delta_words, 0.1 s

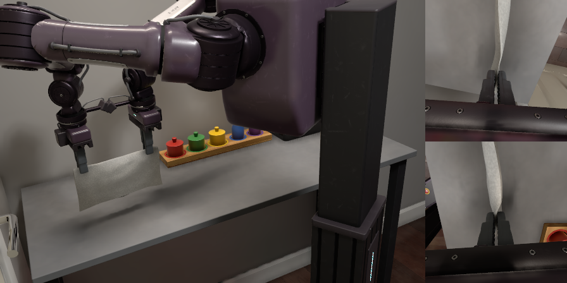R -209 479 1050, -2 100 3, -53 -4 85, 4. L -364 475 953, -2 100 4, 54 4 -84, 5. Base. Camera 646, -3 41 91, 100 7 0

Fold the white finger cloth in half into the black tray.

R right 19 up 9 away 21 tipaway 1 ccw 3 L right 24 up 9 away 16 tipaway 1 ccw 2 close 1 B500500500
